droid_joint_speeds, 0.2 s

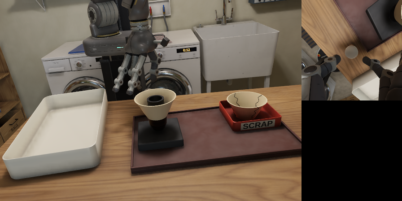R joints -55 23 -23 118 1 48 36, 443 263 132, 1 0 -100, 90 -43 1, 60, tips 0 -43 176, 30 125 157, 0 40 178, -30 125 157. Torso joints 790. Camera 1251 457 440, -88 -21 -42, -17 98 -11

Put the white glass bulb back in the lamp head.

[0.01, 0.04, 0.02, 0.01, 0.04, -0.05, 0.00, 0.61, 0.000, 0.000, 0.000, 0.000, 0.000, 0.000, 0.000, 0.000, 0.000, 0.000, 0.000, 0.000, 0.000]
